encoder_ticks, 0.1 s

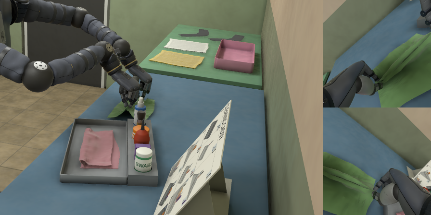R joints 69 2 -77 77 31 -85 76, 602 84 63, 0 3 -100, 100 -8 0, 0, tips 15 36 124, 17 51 124, 7 44 63, -10 43 56, -22 42 51. L joints 69 59 -85 96 53 -48 46, 600 296 17, 0 -3 -100, -100 8 0, 0, tips 16 -38 125, 16 -55 126, 7 -44 67, -10 -40 59, -21 -39 54. Torso joints 664. Base. Camera 942 -1391 669, -13 92 -37, 98 18 9
2834,2067,1171,2922,2403,1075,2910,0,15,36,124,17,51,124,7,44,63,-10,43,56,-22,42,51,2833,2715,1081,3141,2646,1500,2574,0,16,-38,125,16,-55,126,7,-44,67,-10,-40,59,-21,-39,54,664,0,0,2048

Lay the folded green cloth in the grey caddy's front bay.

2834,2067,1171,2922,2403,1075,2910,0,16,46,121,18,43,121,7,45,63,-11,43,56,-22,41,51,2837,2718,1083,3145,2652,1492,2570,0,16,-53,120,19,-39,121,7,-44,64,-10,-41,57,-21,-40,52,664,0,0,2048
